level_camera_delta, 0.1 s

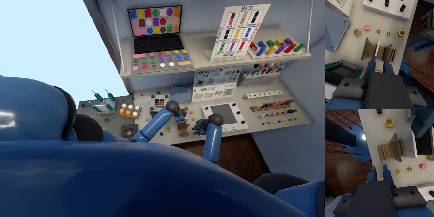R 233 784 207, -29 96 -3, -9 0 100, 21. L 141 750 301, 39 92 8, 22 0 -98, 24. Base. Camera 935, 0 89 45, 100 0 0

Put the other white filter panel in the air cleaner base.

R500500500 L526525512498502509500 B500500500
